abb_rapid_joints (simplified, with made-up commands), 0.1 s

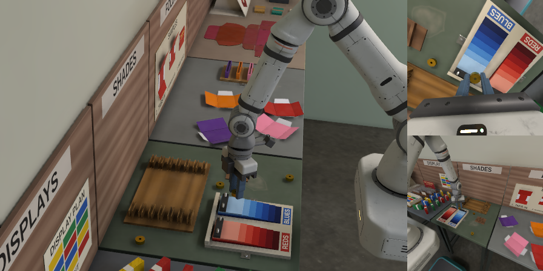R joints 0 38 123 0 19 -37, 490 -4 85, 0 0 -100, -61 80 0, 24. Torso joints 603. Base. Camera 413 1366 1067, 11 -85 -51, -99 -16 5
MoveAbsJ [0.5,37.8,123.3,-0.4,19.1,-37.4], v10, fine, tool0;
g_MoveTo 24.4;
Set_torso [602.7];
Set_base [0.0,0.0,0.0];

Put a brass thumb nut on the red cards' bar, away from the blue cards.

MoveAbsJ [-6.1,38.4,120.6,-0.4,21.2,-39.0], v400, fine, tool0;
g_MoveTo 0.0;
Set_base [0.1,0.0,0.0];
